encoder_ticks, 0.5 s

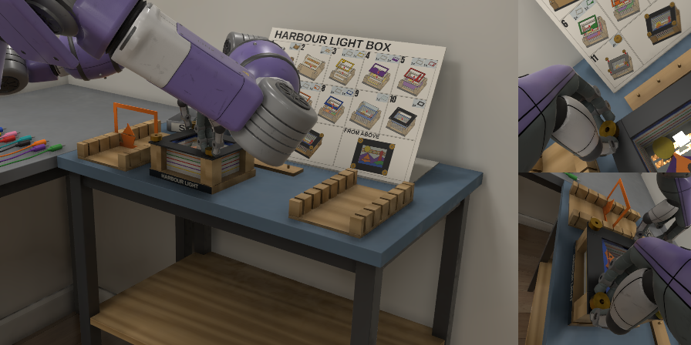R joints 66 40 -51 105 67 -66 -17, 477 -74 91, 0 -1 -100, 42 91 -1, 17, tips 16 31 124, 23 64 126, 6 62 124, -10 41 57. L joints 69 22 -50 90 23 -78 43, 595 74 92, 0 -1 -100, -100 6 0, 17, tips 14 -31 124, 23 -64 125, 7 -63 125, -10 -40 59. Torso joints 456. Base. Camera -519 -898 503, 77 55 -34, 59 -81 2
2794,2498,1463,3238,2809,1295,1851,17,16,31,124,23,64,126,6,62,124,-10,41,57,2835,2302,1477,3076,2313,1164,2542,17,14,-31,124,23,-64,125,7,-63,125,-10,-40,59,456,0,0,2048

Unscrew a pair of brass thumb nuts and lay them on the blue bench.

2840,2472,1446,3143,2963,1244,1589,19,16,29,124,23,66,125,6,64,124,-10,42,57,2831,2238,1486,3051,2189,1044,2718,20,14,-29,124,24,-66,125,7,-64,125,-10,-41,59,456,0,0,2048
